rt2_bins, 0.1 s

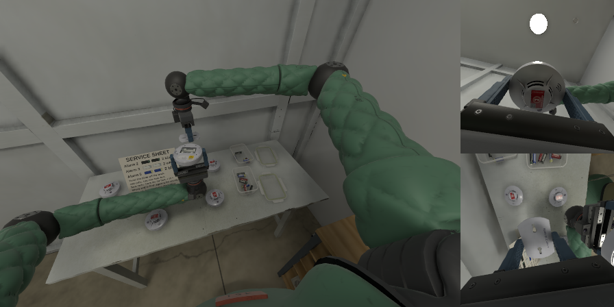R 725 -15 355, -1 0 -100, -100 -9 1, 57. L 569 -1 377, 0 0 100, 0 -100 0, 99. Base. Head -17 42. Camera 145 -25 752, 70 -22 -68, -29 -96 0

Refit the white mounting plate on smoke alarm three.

0 123 129 145 127 129 130 146 128 128 128 128 128 128 48 128 128 128 128 128
